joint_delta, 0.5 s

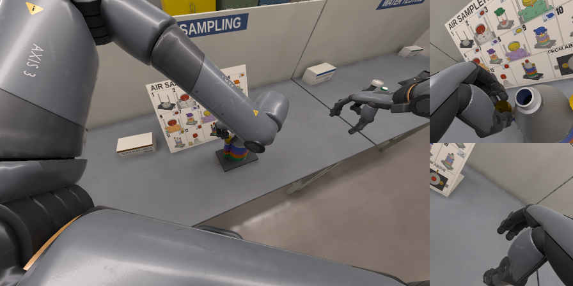R joints 82 108 -85 124 94 -41 14, 541 -345 237, 1 0 -100, 93 37 1, 65, tips 17 6 123, 27 88 125, 6 88 125, -13 41 67. L joints 118 36 -106 124 95 -89 166, 447 27 172, 0 0 -100, -46 -89 0, 19, tips 17 -30 122, 25 -64 123, 6 -66 122, -13 -40 62. Torso joints 721. Base. Camera 121 12 586, 57 12 -81, 20 -98 0

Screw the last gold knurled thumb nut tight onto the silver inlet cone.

R501500501500501499500501t500500500i500500500m500500500r500500499 L569447458443636537562517t500510502i501491502m500493503r500500505 T499 B500500501
